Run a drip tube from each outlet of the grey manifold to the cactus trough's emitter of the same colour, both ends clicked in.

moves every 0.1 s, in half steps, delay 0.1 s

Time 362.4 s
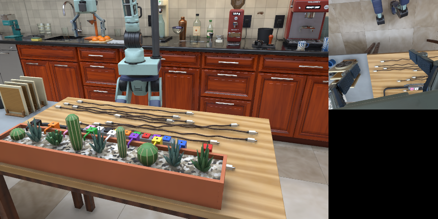C524 R400543588500600499600500490138e444470665

hold
B501501500
B503504498
B506509497
B509513495
B511517494
B514521492
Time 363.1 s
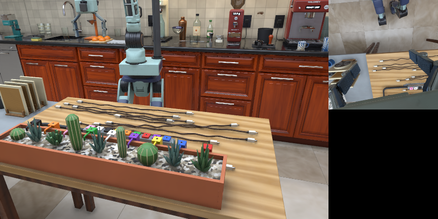C524 R403542585500600499599500489138e449470661

B516524491
B519527490
B521530489
B523533488
B523534488
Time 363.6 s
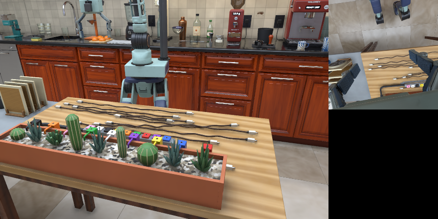C524 R413542576500600499599500486138e462470649

B525536487
B525536486
B526537486
B526538486
B526538486
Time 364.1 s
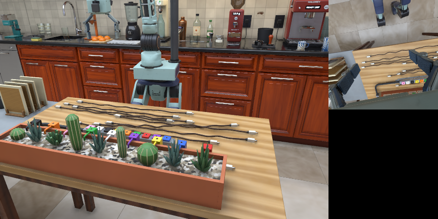C524 R425542563500600499598500481138e476470636

B525536487
B524535487
B522533488
B521531489
B520528490
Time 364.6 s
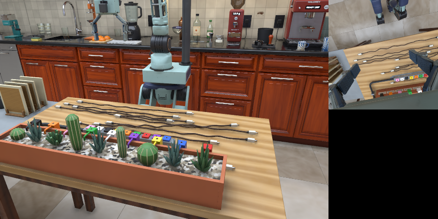C524 R439542548500600499597500476138e495470616

B518526490
B515522491
B513519493
B510515495
B507510496
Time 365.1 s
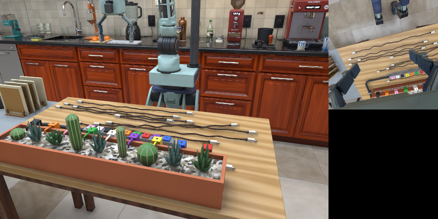C524 R445542539500600500596500473138e502470607

B504506498
hold
hold
hold
hold
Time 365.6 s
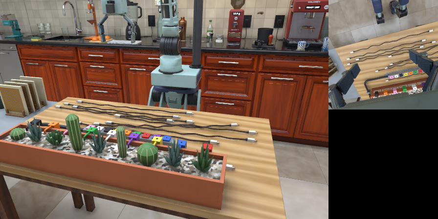C524 R447542537500600500596500472138e504470604

hold
R500502500
R500510500e500510500
R500522500e500524500
R500536500e500536500
R500546500e500540500
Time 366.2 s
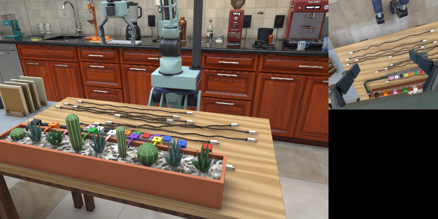C524 R447546537500600500596500472138e504472604

R500552500e500542500
R500548500e500542500
R500542500e500542500
R500540500e500542500
R500540500e500542500
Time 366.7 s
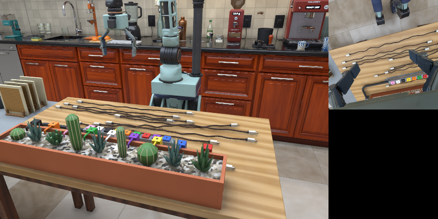C524 R447560537500600500596500472138e504486604

R500540500e500542500
R500540500e500542500
R500538500e500542500
R500532500e500542500
R500516500e500528500
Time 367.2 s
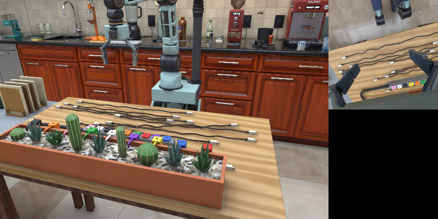C524 R447570537500600500596500472138e504495604

hold
hold
hold
hold
R489510474500498500460
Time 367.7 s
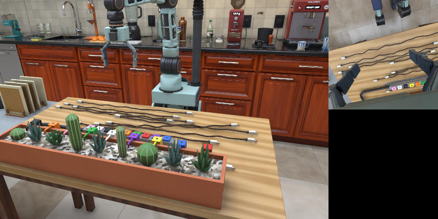C524 R447571537500600500596500472138e504499604

R475520447503494501460
R468528428510482505460
R466530420515468510460
R466528420517460513460
R465528423518456515460
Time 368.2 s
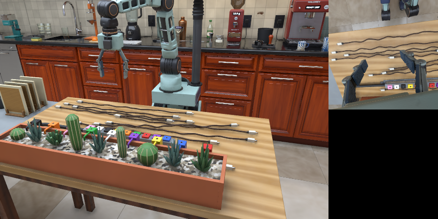C524 R439578518493599509600508494085e497503582

R467528422519454516460
R468530419521454515460
R469530421521454515464
R469528425518454515500
R468528424518454515500
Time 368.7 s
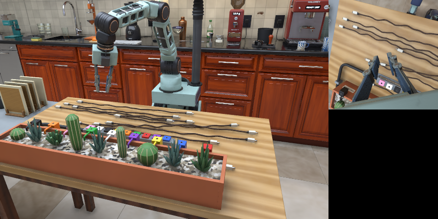C524 R431586497473594521591517538020e493515559

R467530422521454515500
R468530424521454515500
R468532424519454516500
R470534427518454515500
R473536428520454514500
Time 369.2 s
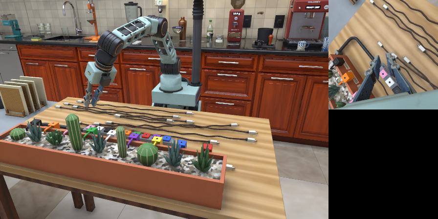C524 R423593478454586523567517572020e491527544

R473540428521454515500
R474544429518456515500
R476544433513464511500
R478542441507478508500
R481538453503488505500
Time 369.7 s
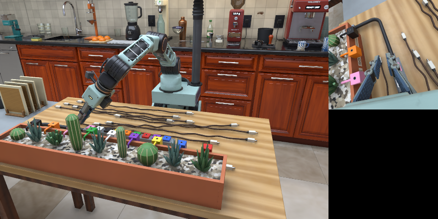C524 R417605460437576516534509594020e491543532

R489528467
R495514484
hold
hold
hold
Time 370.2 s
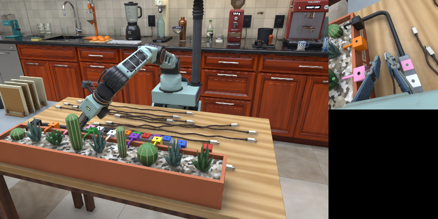C524 R415610454435575514531509595020e488554527

R493512504
R487526510
R484534512500498500500
R489532509
R493528504
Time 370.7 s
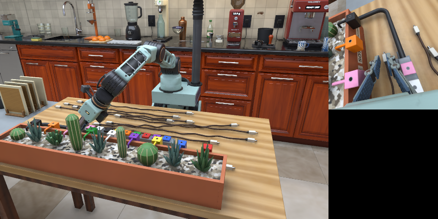C524 R412616456435575513530509595020e488552528

R498522501
R500512500
hold
R500508500
hold
R500508500501500497480
hold
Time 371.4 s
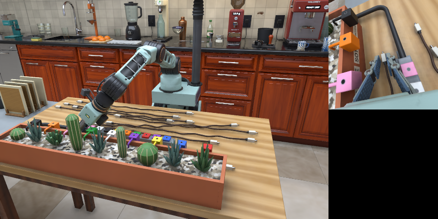C524 R412618456435575513530509595019e488553528

hold
hold
hold
hold
hold
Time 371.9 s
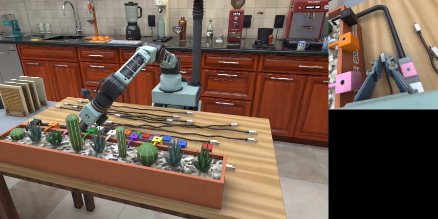C524 R412618456436575514530508595012e488553528

hold
R505480501497502499500
R510452505493504500500
R518430515481510495500
R523434523468516489500
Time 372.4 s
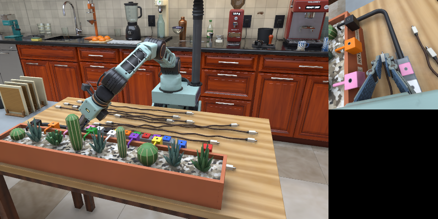C524 R414610457437577511533514593012e489545531

R526442531459520487500e520396568
R527452533457522486500e521404574
R529460536456522485500e519410582
R529466541457520484500e518418587
R531468544456520482500
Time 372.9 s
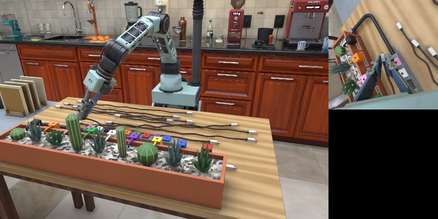C524 R421597467448585489553543573012e494519553

R532470546458520481500
R534474549459520478500
R534478552461518477500
R535478554461520477500
R538478554459520475500
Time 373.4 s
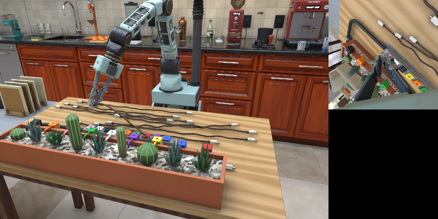C524 R430590480460584463574553541012e499504579

R539480553463520473500
R540480555465520472500
R545480555466522471500
R547486547467522469500
R538504512470522466500
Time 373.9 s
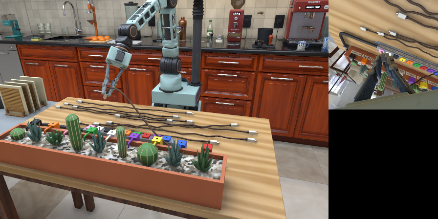C524 R440585494470577444590542511012e504499600

R523524479472524465500
R502536452475526466500
R483536440476528468500
R473540432478528471500
R470542427480526475500
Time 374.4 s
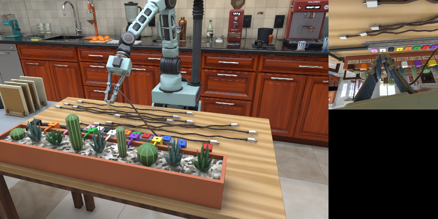C524 R441593483478570432597509478012e501500593

R475538431488516484500
R479532438494506494500
R486522450497502499500
R489516462
R497506479
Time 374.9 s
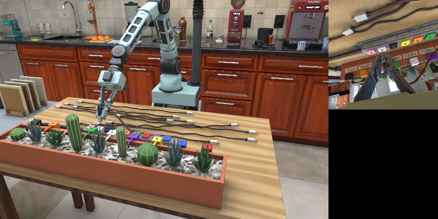C524 R436602468478568430595500470012e493505577

hold
hold
R500500500
hold
hold
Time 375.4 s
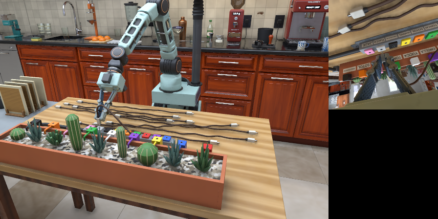C524 R436602468478568430595500470012e493506577

hold
R501502497496500500500
R499506498492498502500
R497508499492498502500
R498506501492500502500
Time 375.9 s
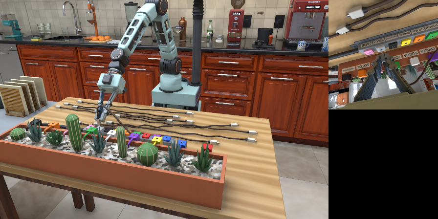C524 R436603467478565427596500471012e491506577

R500504500
R498502501
R500506500
R500508500
R500506500
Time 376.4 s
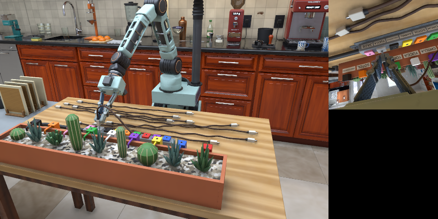C524 R436605467477563426596500471012e490506577

hold
R500502500
hold
R500504500
R500514500502500499500
R501526497504500500500
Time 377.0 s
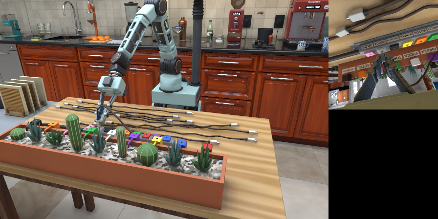C524 R436605467477563426596500471012e490506576

R500538500508500498500
R500548500
R500554500509500495500
R501552502
hold
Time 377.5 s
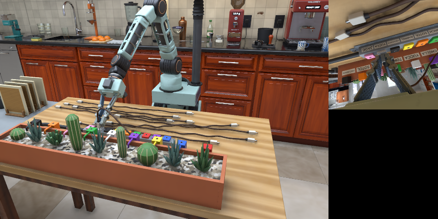C524 R436607467478563426596500471012e489507574

R501550502
R500534500508502498500
R500516500503502498500
R499504498502500499500
R499494498
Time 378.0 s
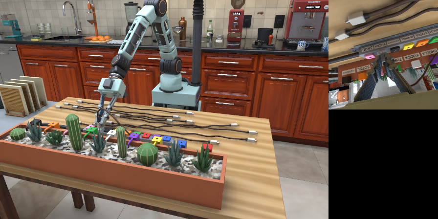C524 R436607467477563426596500471012e490507575

R499492498500500500500
hold
hold
R499492498498500501511
hold
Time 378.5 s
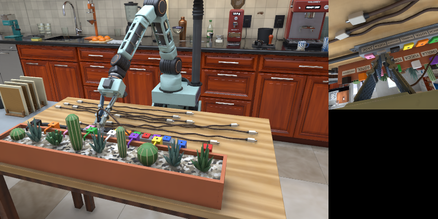C524 R436607467478564426596500471012e490507575

hold
hold
hold
R501502502
hold
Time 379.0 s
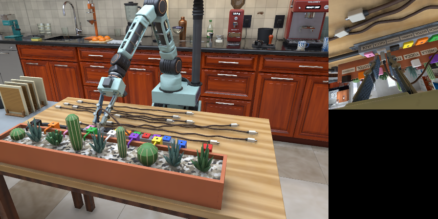C524 R435606467477563426596500471023e490507576

hold
hold
R509488523500500500510
R520472549499500498500
R540458562498502492500
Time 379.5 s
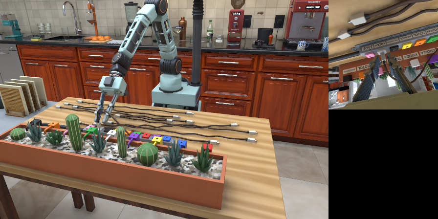C524 R437604470477563426596500471028e491506577

R557458559497506483500
R563468539494510471500
R566480516493512457500
R559492497493512450500
R554496489492512449500
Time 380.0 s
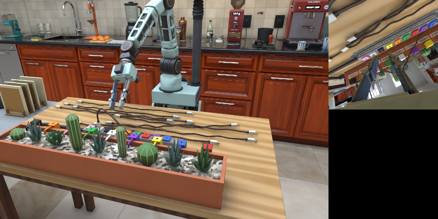C524 R452595481487564424590475464033e500500594

R550500482493510450500
R547500477493510450500
R549502473492508449500
R548504471495506449500
R548504471498504450500
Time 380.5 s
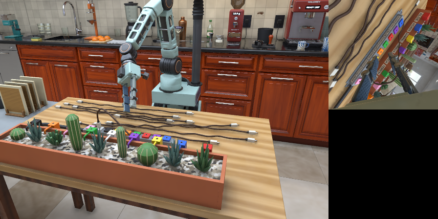C524 R466596476510560420564435459033e498501591

R550504470498504450500
R551504469500504449500
R553506468501502448500
R555506467503500451500
R560506464507498449500e466522460
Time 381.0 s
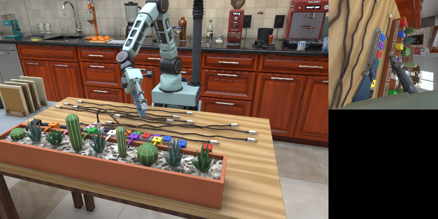C524 R480597467534550420525414456033e492504581

R563506462511498452500
R563506462513498452500
R571506459516498453500
R572506457523498456500
R575506455528498457500
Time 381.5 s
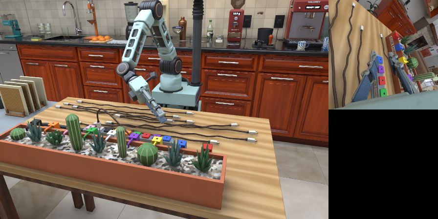C524 R498599457556540427486418445033e485511569

R577506454533500462500
R576504456536502467500
R578502455538504470500
R575504455540508473500
R573506454545512478500
